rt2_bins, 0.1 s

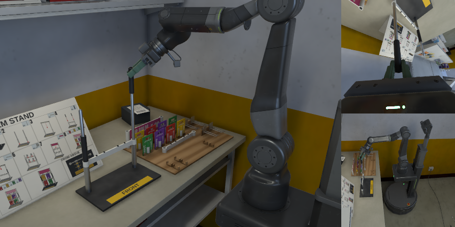R 564 89 401, 53 52 -67, -71 71 0, 18. Base. Camera -225 885 708, 56 -73 -38, -79 -61 1

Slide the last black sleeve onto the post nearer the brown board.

0 128 127 121 128 128 128 255 128 128 128
